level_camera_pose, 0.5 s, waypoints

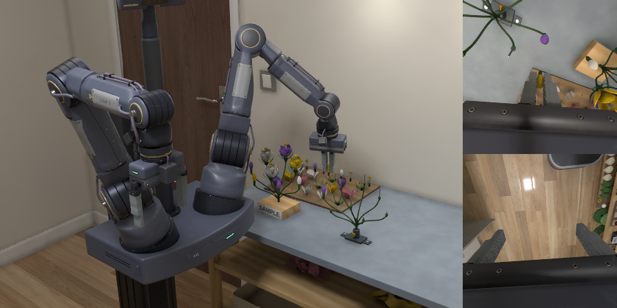R -170 557 1128, 0 100 0, 67 0 74, 110. L 287 760 1805, 6 99 13, -91 0 40, 10. Base. Camera 973, -1 36 93, 100 4 0
R457639532500600500567500574110 L572690701506599513409500540010 B500500500

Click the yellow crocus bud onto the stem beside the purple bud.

L568694678506599513408500540007
